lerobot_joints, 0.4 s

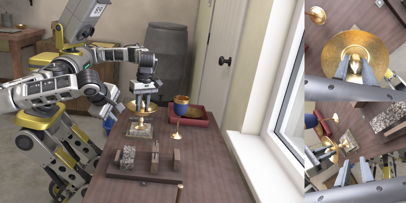R joints 91 109 -75 122 -48 76 -141, 305 -331 168, 29 62 -73, -30 -66 -69, 22. L joints 100 -14 -83 66 97 -98 -159, 388 -151 124, 0 0 -100, -87 -49 0, 28. Torso joints 238. Base. Camera 430 -1142 550, 0 93 -37, 100 4 9
{"right_j1.pos": 91.2, "right_j2.pos": 109.1, "right_j3.pos": -74.5, "right_j4.pos": 122.1, "right_j5.pos": -47.9, "right_j6.pos": 76.2, "right_j7.pos": -141.3, "right_grip.pos": 20, "left_j1.pos": 99.8, "left_j2.pos": -14.5, "left_j3.pos": -83.4, "left_j4.pos": 66.3, "left_j5.pos": 97.3, "left_j6.pos": -97.5, "left_j7.pos": -158.9, "left_grip.pos": 25, "t1.pos": 238.4, "forward.pos": 0.0, "left.pos": 0.0, "turn_left.pos": 0.0}

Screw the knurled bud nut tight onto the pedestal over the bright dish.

{"right_j1.pos": 91.3, "right_j2.pos": 109.1, "right_j3.pos": -74.5, "right_j4.pos": 122.1, "right_j5.pos": -47.9, "right_j6.pos": 76.3, "right_j7.pos": -141.2, "right_grip.pos": 20, "left_j1.pos": 100.9, "left_j2.pos": -14.4, "left_j3.pos": -84.7, "left_j4.pos": 66.3, "left_j5.pos": 98.8, "left_j6.pos": -96.6, "left_j7.pos": -155.1, "left_grip.pos": 36, "t1.pos": 238.0, "forward.pos": -0.2, "left.pos": 0.0, "turn_left.pos": 0.0}
